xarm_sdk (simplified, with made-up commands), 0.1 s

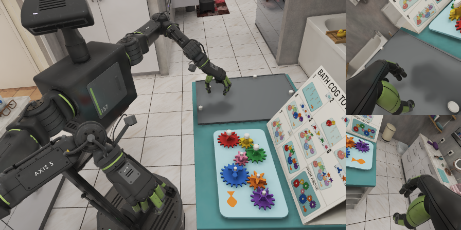R 411 -266 182, -1 0 -100, 99 -13 -1, 45, tips 15 17 124, 24 76 125, 7 77 125, -10 40 66, -22 39 59. L 353 383 66, 0 0 -100, -97 -22 0, 55, tips 15 -12 124, 24 -82 126, 6 -82 125, -10 -40 66, -22 -39 60. Base. Camera 685 -500 738, -43 64 -64, 88 46 -12
right.set_servo_cartesian([410.6, -266.3, 181.8, -179.6, 0.1, 82.7])
right.set_gripper_position(398)
right.move_thumb(14.6, 16.5, 124.5)
right.move_index(23.7, 76.3, 125.0)
right.move_middle(6.6, 76.6, 125.4)
right.move_ring(-9.9, 40.0, 66.0)
right.move_little(-21.7, 39.0, 59.5)
left.set_servo_cartesian([353.3, 383.3, 66.1, -179.9, 0.0, -77.0])
left.set_gripper_position(487)
left.move_thumb(14.6, -12.0, 124.2)
left.move_index(24.0, -82.1, 125.6)
left.move_middle(6.1, -81.9, 125.0)
left.move_ring(-10.0, -40.5, 65.8)
left.move_little(-21.6, -38.8, 59.8)
base.move(0.0, 0.0, 0.0)

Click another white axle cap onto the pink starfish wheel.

right.set_servo_cartesian([410.3, -266.3, 182.1, -179.7, 0.1, 82.7])
right.set_gripper_position(401)
right.move_thumb(14.7, 16.0, 123.9)
right.move_index(23.7, 76.7, 125.4)
right.move_middle(6.6, 77.4, 125.4)
right.move_ring(-10.0, 40.0, 65.9)
right.move_little(-21.5, 38.9, 59.4)
left.set_servo_cartesian([318.3, 423.2, 58.6, -180.0, 0.0, -73.5])
left.set_gripper_position(485)
left.move_thumb(14.6, -11.8, 124.2)
left.move_index(23.2, -82.9, 125.1)
left.move_ring(-10.0, -40.5, 65.6)
left.move_little(-21.4, -38.9, 59.9)
base.move(0.0, 0.1, 0.0)
